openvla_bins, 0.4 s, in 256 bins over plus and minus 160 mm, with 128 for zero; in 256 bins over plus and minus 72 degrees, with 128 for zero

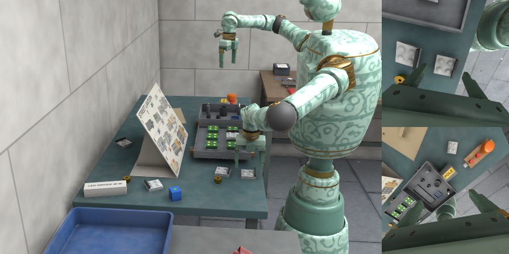R 187 -324 2015, -1 92 39, 57 -31 76, 110. L 229 148 1561, 1 92 39, 99 4 -11, 86. Base. Camera 792, 0 -92 -39

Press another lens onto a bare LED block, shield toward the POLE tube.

128 128 128 128 128 128 255 129 147 136 128 128 128 199 128 128 128
